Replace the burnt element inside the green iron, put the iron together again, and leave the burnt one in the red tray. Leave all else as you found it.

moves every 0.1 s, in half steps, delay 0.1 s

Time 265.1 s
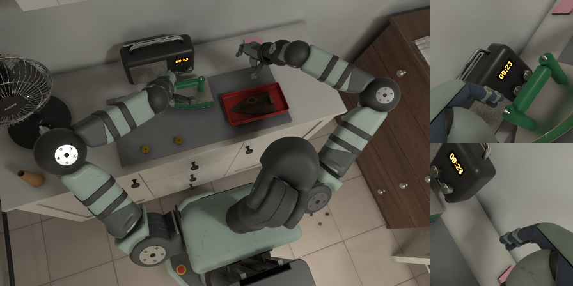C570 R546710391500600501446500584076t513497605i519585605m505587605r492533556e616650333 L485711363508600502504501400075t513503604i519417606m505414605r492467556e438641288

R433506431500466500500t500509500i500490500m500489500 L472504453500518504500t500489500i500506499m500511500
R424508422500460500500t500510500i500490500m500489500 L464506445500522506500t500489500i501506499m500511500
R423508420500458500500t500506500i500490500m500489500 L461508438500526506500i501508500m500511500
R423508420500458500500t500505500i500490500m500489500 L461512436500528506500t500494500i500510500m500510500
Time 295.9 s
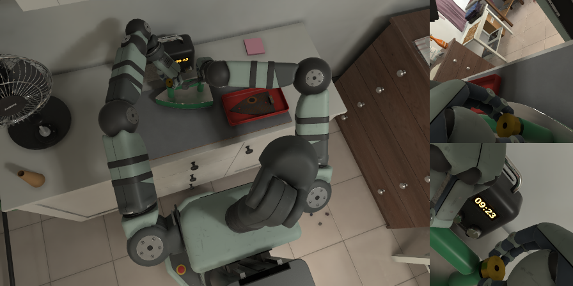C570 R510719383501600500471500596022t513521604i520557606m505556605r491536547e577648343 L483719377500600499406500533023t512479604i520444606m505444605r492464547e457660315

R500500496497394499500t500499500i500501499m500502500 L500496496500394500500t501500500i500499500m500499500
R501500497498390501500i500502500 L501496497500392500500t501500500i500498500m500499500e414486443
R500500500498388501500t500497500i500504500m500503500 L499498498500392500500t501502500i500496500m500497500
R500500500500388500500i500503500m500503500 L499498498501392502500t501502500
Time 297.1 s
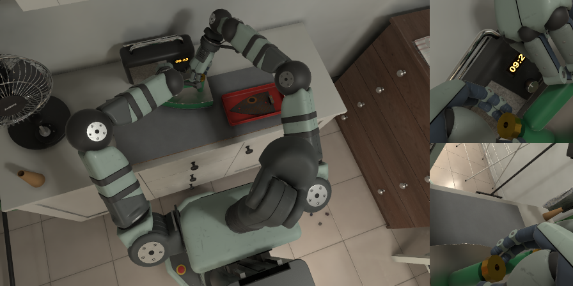C570 R510719384500600501447501415030t513518604i520561606m505561605r492534555e563659347 L483719377500600500533500406030t513482604i520439605m505439605r492466555e453646304

Rr500500501
R500498496500500500500
hold
hold
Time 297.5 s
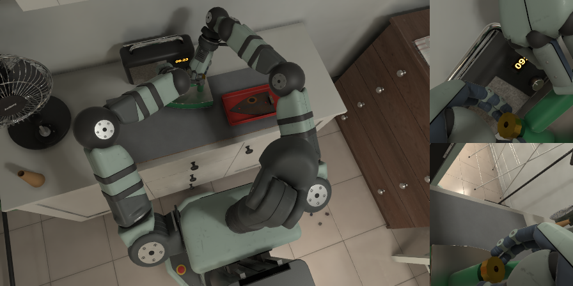C570 R510718383500600500449501414030t513518604i520561605m505561605r492534555e562659347 L482718377500600500536500407030t513482604i520439605m505439605r492466555e453646304

hold
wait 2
L499500498
hold
hold
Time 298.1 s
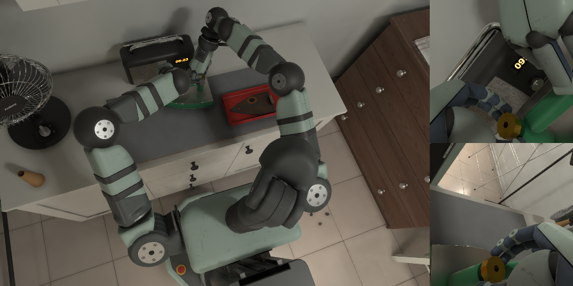C570 R510719383500600500448500414030t513518604i520561605m505561605r492534556e562659347 L482719377500600500535500407030t513482604i520439605m505439605r492466555e453646304

hold
Rt500503500i500498500m500497500 Lt499497500i500504500m500503500
R501498497500502500500t500504500i500496500m500496500 L501498497500502500500t499496500i500506500m500505500
Rt500504500 Lt500496500
R501500497500502500500t500504500i500496500m500496500 L501498497500502500500t500496500i500505500m500505500
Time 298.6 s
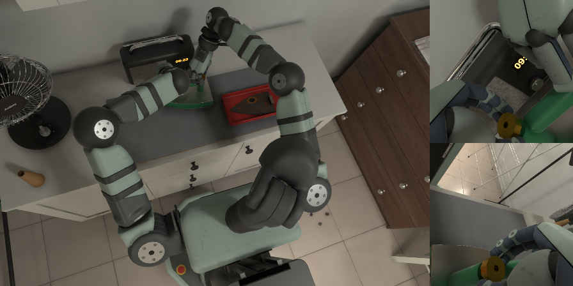C570 R510718384501600500448500415024t513521604i520558605m505557605r492534556e562659347 L482719377500600500535500406023t512479604i520443606m505443605r492466555e453646304

R500500496500504500500t500499500i500497500m500496500 L501498497500504500500t501500500i500502499m499500500
R500500496500514500500t500502500i499500500m500499500 L501498497500514500500t501495499i499504499m500502499
R501500497501550502500t500508498i499498499m500498499r500500498 L501500497500550500500t501489497i499506498m500504498r500500498
R503500497503588501500t501515496i499496499m500497498 L501498497502586499500t501486496i499508498m500506498
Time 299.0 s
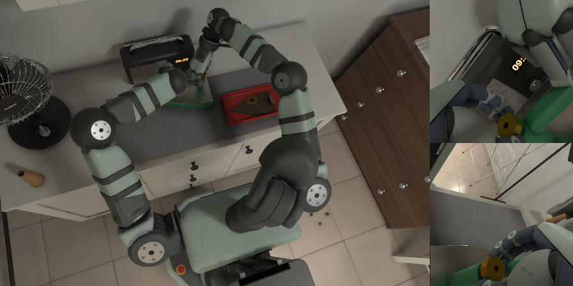C570 R509719384500600500434500425022t512521604i520557605m505555605r492534555e568658348 L482719377500600499519499402021t513478604i520444605m505444605r492466555e449646302

R502500495502606499500i499495499m500496498r500500497 L501498497502604499500r500500497
R500500496500608500500t503511497m500495498e605510505 L501498497502608499500i499508498m500506498
R500498496501610502500t504512497i499494499r500500498 L502496499502610499500t500487497r500500498
R501498497503610501500t505513497m499494499r500500498 L500498500502612499500r500500498
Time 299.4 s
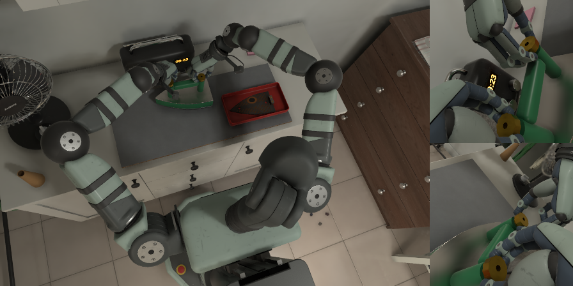C570 R510719383501600500400501494020t511523604i520556605m506555604r492534552e591657348 L482719377500600499445499417020t513477604i521445605m505445605r492466552e436652298

R500498496503610501500r500500498 L499498498502610499500r500500498
R500498496501610502500r500500498e493486494 L501498497502610499500
R499500496501610502500 L501500497502610499500r500500498
R499500498502612499500i499493498m500494497r500501498 L501500497502610499500
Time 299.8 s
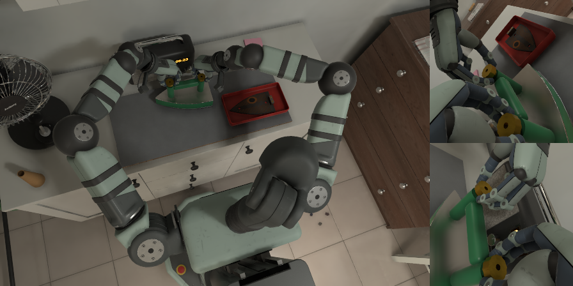C570 R510719383500600500427500568020t512524604i520557605m505555605r492534550e592654346 L482719377501600500402500483020t513477604i521445605m505445605r492466550e444656306

R499498498502610499500 L499500498500608500500
R499498496503604501500e382466476 L499500498501602502500r500499499
R499498498503568501500t502512497r500501498 L500500496501566502500
R499496498502526499500
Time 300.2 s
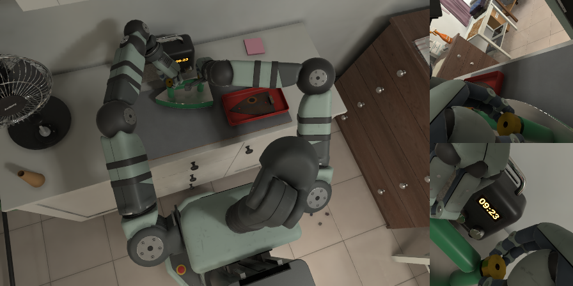C570 R510719383500600500485499599020t513523604i520556605m505555604r492535548e573647342 L482719377500600500412500548020t513476604i521444606m505444605r492465548e461664318

hold
Rt502510497i499494498m501497499 Li498509498r500499499
Rt502508498i499495499r500501500
L500500496500500500500
Rm500497499
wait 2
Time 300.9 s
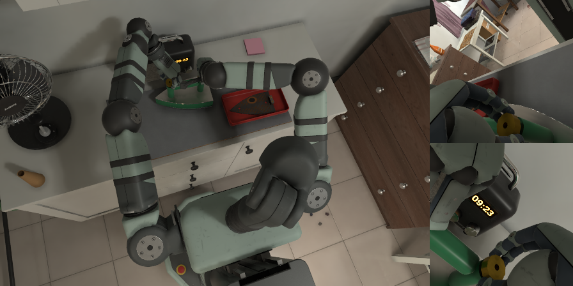C570 R510719383500600501487499599020t513523604i520556605m505555605r492537547e571647342 L482719377500600500413500549020t512477604i520445606m505444605r492464547e461664318

R500498500500494500500t501504499i500498499m500499499 L501500497500494500500t500494498i499504499m500503499
R500498500500482500500t501500500i501500500m501500500 L501500497500482500500t501500500i500501500m500501500
R499498498500448500500t500499500i500501500m500501500 L501498497500448500500t500501500i500499500m500499500
R499500498497412499500i500501500 L501498497500412500500i500499500m500499500
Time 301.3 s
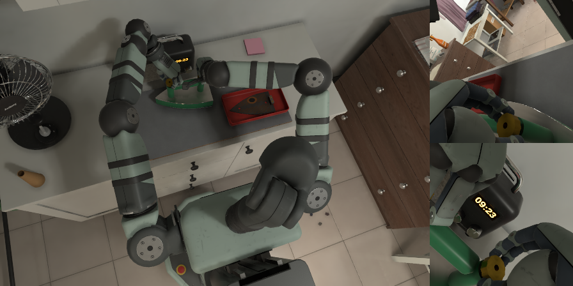C570 R510719383500600501470500595023t514520605i520557605m506556605r492537547e577647343 L482719377500600500406500533022t512478604i521444606m505444605r492464547e457661315

R499500498497394499500t499500500i499502500m500501500 L501498497500394500500t501500500i500499500m500498500
R499500498498390501500t499499500m500502500 L501496497500390500500t501501500i500499500e412486441
R499498498500390500500t500497500i500503500m500504500 L501496497500390500500t501504500i500495500m500496500
R501498497500388500500 L499498496501390502500t501504500r500501504
